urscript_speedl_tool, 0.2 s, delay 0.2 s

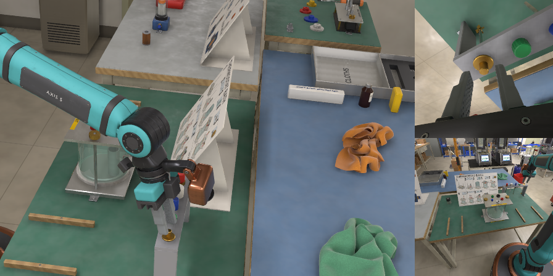R -21 898 1041, 25 96 -11, 39 0 92, 30. Camera 1841, 4 54 84, 100 -7 0

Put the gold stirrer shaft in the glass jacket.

speedl(in_tool([0.002, -0.002, 0.003, 0.00, 0.00, 0.00]), a=5)
rq_move(184)
